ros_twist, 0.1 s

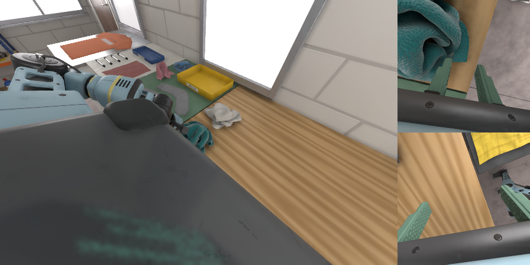R 308 -491 1072, 0 0 -100, -99 17 0, 110. L 304 388 862, 9 0 -100, -100 1 -9, 37. Base. Head 45 52. Camera 131 53 1373, 44 44 -79, 71 -71 0

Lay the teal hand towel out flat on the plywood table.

right_twist: {linear: {x: 0.000, y: 0.000, z: 0.000}, angular: {x: 0.00, y: 0.00, z: 0.00}}
right_gripper: {position: 0.110}
left_twist: {linear: {x: 0.009, y: -0.003, z: -0.114}, angular: {x: 0.00, y: 0.00, z: 0.00}}
left_gripper: {position: 0.037}
cmd_vel: {linear: {x: 0.000, y: 0.000}, angular: {z: 0.00}}
head: {pan: 0.00, tilt: 0.00}
